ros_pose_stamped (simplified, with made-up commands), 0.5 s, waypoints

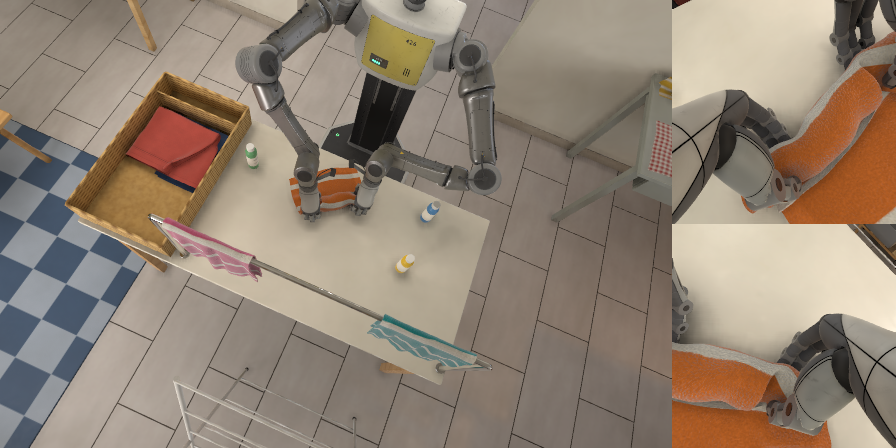R 600 -52 829, -37 -1 -93, 86 39 -34, 38, tips 15 27 133, 25 80 135, 6 82 135, -11 80 131. L 511 71 829, -28 -24 -93, -89 -28 34, 37, tips 15 -28 133, 25 -80 135, 7 -83 135, -11 -81 131. Base. Camera 1163 120 2218, -35 -5 -93, -40 91 10
right_pose: {position: {x: 0.6005, y: -0.0519, z: 0.8295}, orientation: {x: -0.543, y: -0.819, z: 0.108, w: 0.152}}
right_gripper: {position: 0.0378}
right_thumb: {thumb_x: 0.0148, thumb_y: 0.0273, thumb_z: 0.1330}
right_index: {index_x: 0.0247, index_y: 0.0803, index_z: 0.1351}
right_middle: {middle_x: 0.0063, middle_y: 0.0823, middle_z: 0.1346}
right_ring: {ring_x: -0.0112, ring_y: 0.0795, ring_z: 0.1312}
left_pose: {position: {x: 0.5108, y: 0.0711, z: 0.8294}, orientation: {x: 0.800, y: -0.570, z: -0.048, w: 0.182}}
left_gripper: {position: 0.0372}
left_thumb: {thumb_x: 0.0149, thumb_y: -0.0279, thumb_z: 0.1331}
left_index: {index_x: 0.0247, index_y: -0.0798, index_z: 0.1352}
left_middle: {middle_x: 0.0066, middle_y: -0.0828, middle_z: 0.1351}
left_ring: {ring_x: -0.0113, ring_y: -0.0813, ring_z: 0.1314}
base: {forward: 0.0000, left: 0.0000, turn_left: 0.000}

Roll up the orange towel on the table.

right_pose: {position: {x: 0.6011, y: -0.0516, z: 0.8272}, orientation: {x: -0.543, y: -0.819, z: 0.108, w: 0.152}}
right_gripper: {position: 0.0302}
right_thumb: {thumb_x: 0.0150, thumb_y: 0.0314, thumb_z: 0.1326}
right_index: {index_x: 0.0247, index_y: 0.0749, index_z: 0.1341}
right_middle: {middle_x: 0.0063, middle_y: 0.0778, middle_z: 0.1346}
right_ring: {ring_x: -0.0111, ring_y: 0.0736, ring_z: 0.1312}
left_pose: {position: {x: 0.5109, y: 0.0709, z: 0.8276}, orientation: {x: 0.800, y: -0.570, z: -0.047, w: 0.182}}
left_gripper: {position: 0.0305}
left_thumb: {thumb_x: 0.0145, thumb_y: -0.0305, thumb_z: 0.1330}
left_index: {index_x: 0.0247, index_y: -0.0751, index_z: 0.1345}
left_middle: {middle_x: 0.0065, middle_y: -0.0768, middle_z: 0.1346}
left_ring: {ring_x: -0.0113, ring_y: -0.0726, ring_z: 0.1314}
